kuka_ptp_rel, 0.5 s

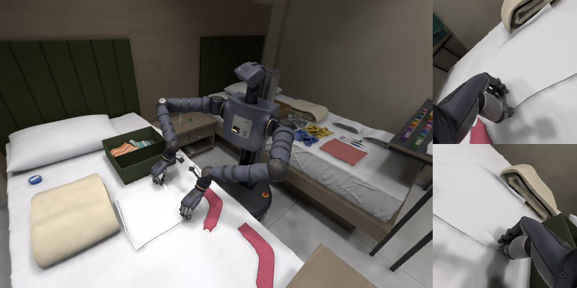R joints 89 51 -113 111 40 -61 90, 553 -221 594, 1 2 -100, 99 -16 1, 0, tips 13 39 125, 22 51 126, 3 52 126, -12 47 122, -28 49 109. L joints 89 21 -112 95 44 -59 88, 591 27 594, 4 -1 -100, -99 11 -4, 34, tips 15 -23 125, 21 -71 126, 4 -71 125, -13 -72 121, -28 -74 109. Torso joints 415. Base. Camera 1055 478 1437, -68 -47 -56, -60 79 7

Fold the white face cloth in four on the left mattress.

R: PTP_REL {A1 -0.02, A2 -0.05, A3 0.00, A4 -0.11, A5 0.06, A6 0.05, A7 -0.05}
L: PTP_REL {A1 -0.48, A2 -0.17, A3 -0.08, A4 -0.49, A5 -0.36, A6 0.27, A7 0.04}
L: GRIP(24.7)
L: SET_thumb({thumb_x 0.3, thumb_y -4.9, thumb_z -0.3})
L: SET_index({index_x -0.2, index_y 5.7, index_z -0.5})
L: SET_middle({middle_x 0.0, middle_y 4.9, middle_z -0.2})
L: SET_ring({ring_x -0.1, ring_y 4.1, ring_z 0.3})
L: SET_little({little_x 0.0, little_y 4.6, little_z 0.0})
